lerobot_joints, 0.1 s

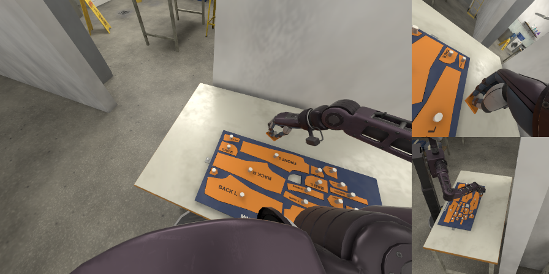R joints 102 94 -119 121 88 -40 -13, 379 -310 885, 0 -1 -100, 79 61 0, 5, tips 13 31 104, 20 46 105, 6 50 105, -8 35 51, -17 33 47. Torso joints 634. Base. Camera 118 -13 1341, 53 -7 -85, -14 -99 0
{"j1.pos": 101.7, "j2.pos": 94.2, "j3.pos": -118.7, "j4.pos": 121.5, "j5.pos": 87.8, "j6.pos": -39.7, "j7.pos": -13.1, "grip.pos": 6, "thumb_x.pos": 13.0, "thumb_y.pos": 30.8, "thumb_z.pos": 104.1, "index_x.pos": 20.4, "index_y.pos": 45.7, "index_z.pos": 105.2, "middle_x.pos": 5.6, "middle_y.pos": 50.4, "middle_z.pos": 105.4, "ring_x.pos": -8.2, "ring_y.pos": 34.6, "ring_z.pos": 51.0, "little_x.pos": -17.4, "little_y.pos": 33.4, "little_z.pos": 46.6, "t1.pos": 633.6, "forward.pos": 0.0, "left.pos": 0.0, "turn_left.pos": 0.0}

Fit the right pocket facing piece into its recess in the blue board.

{"j1.pos": 103.6, "j2.pos": 105.1, "j3.pos": -119.2, "j4.pos": 121.8, "j5.pos": 104.9, "j6.pos": -49.8, "j7.pos": -46.3, "grip.pos": 0, "thumb_x.pos": 12.7, "thumb_y.pos": 35.5, "thumb_z.pos": 102.7, "index_x.pos": 19.6, "index_y.pos": 43.9, "index_z.pos": 105.2, "middle_x.pos": 5.5, "middle_y.pos": 47.7, "middle_z.pos": 104.4, "ring_x.pos": -8.3, "ring_y.pos": 34.7, "ring_z.pos": 50.7, "little_x.pos": -17.8, "little_y.pos": 33.3, "little_z.pos": 47.1, "t1.pos": 633.5, "forward.pos": -0.2, "left.pos": -0.2, "turn_left.pos": 0.0}
